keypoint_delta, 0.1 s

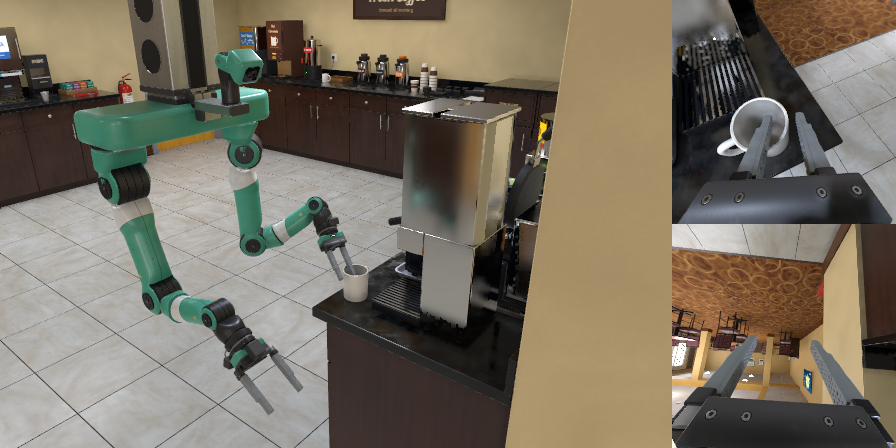R -126 797 913, 65 54 -54, 64 0 77, 80. L 22 773 1430, 37 67 -64, -86 0 -51, 34. Base. Camera 862, 0 39 92, 100 1 0

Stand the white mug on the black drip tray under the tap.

R500500500 L504511492500502503500502503 B500500500
